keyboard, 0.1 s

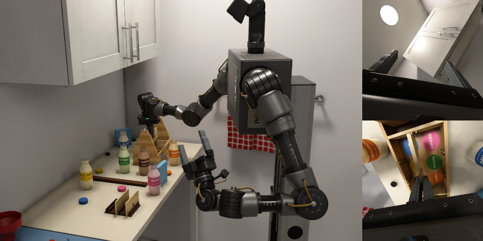R -173 696 2110, 12 99 0, -97 11 22, 5. L 29 443 1280, -27 -77 58, -57 62 55, 110. Base. Camera 824, 0 28 96, 100 1 0

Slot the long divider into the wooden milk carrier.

R> a1 f2 l1 x5
